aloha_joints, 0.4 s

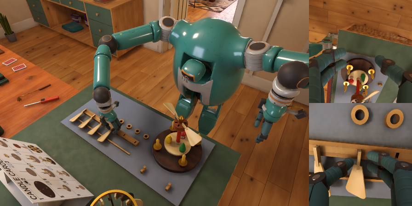R joints 86 54 -81 79 92 -77 -56, 539 -229 40, -5 1 -100, -15 99 2, 22, tips 0 -20 146, 12 19 146, -12 19 147. L joints 92 96 -57 110 -69 102 49, 392 365 306, 0 0 -100, 99 17 0, 50, tips 0 34 145, 12 -33 147, -12 -33 147. Torso joints 466. Base. Camera 946 321 850, -59 -41 -69, -58 81 0
[1.613, 1.677, -1.000, 1.917, -1.210, 1.783, 0.861, 0.39, 0.000, 0.034, 0.145, 0.012, -0.033, 0.147, -0.012, -0.033, 0.147, 1.498, 0.946, -1.412, 1.376, 1.610, -1.341, -0.981, 0.18, 0.000, -0.020, 0.146, 0.012, 0.019, 0.146, -0.012, 0.019, 0.147, 0.466, 0.000, 0.000, 0.000]

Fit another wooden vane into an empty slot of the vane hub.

[1.613, 1.677, -1.001, 1.917, -1.210, 1.783, 0.861, 0.40, 0.000, 0.034, 0.145, 0.012, -0.033, 0.147, -0.012, -0.033, 0.147, 1.499, 0.947, -1.412, 1.378, 1.610, -1.341, -0.980, 0.08, 0.000, -0.013, 0.146, 0.012, 0.013, 0.146, -0.012, 0.012, 0.147, 0.466, 0.000, 0.000, 0.000]
